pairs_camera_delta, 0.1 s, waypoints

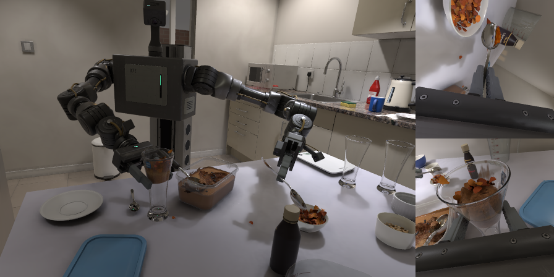R -126 102 635, 71 57 -41, -60 20 -77, 60. L 202 102 682, -44 64 -63, -1 -70 -71, 7. Camera 404, 6 -95 -29

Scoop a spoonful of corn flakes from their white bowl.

R: position x=+0 y=+0 z=+0 rotation rx=-0.1 ry=+0.1 rz=-0.2 grip=-10 | L: position x=+6 y=+12 z=+4 rotation rx=-0.8 ry=-0.4 rz=-0.8 grip=-7
